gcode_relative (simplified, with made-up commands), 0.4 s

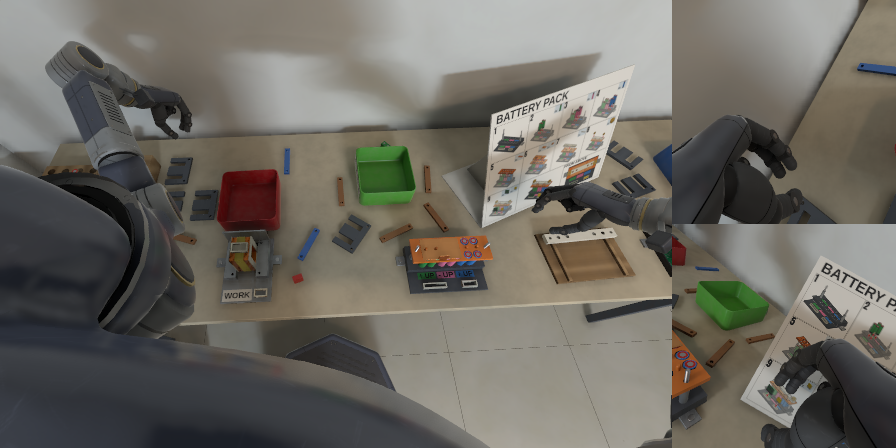R 557 -293 992, -5 33 -94, 62 75 23, 40, tips 15 19 124, 23 74 125, 6 74 125, -10 40 66, -22 39 59. L 465 603 1010, -10 1 -100, -99 10 10, 18, tips 16 -30 124, 24 -63 125, 7 -63 125, -10 -41 66, -22 -39 59. Base. Head 22 62. Camera 94 24 1557, 43 17 -88, 37 -93 0

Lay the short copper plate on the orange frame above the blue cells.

T1 G91 G1 X0.0 Y0.0 Z0.0 A0.0 B0.0 C0.0 S40.7
T2 G91 G1 X-49.5 Y56.2 Z0.5 A0.1 B0.1 C16.5 S17.3
